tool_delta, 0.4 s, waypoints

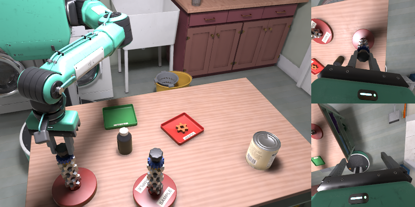R -685 327 510, 0 100 0, -99 0 -17, 110. L -236 543 447, 0 100 0, -100 0 4, 34. Base. Camera 737, 1 65 76, 100 -2 0

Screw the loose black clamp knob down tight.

L500500500499500494514 B500500500
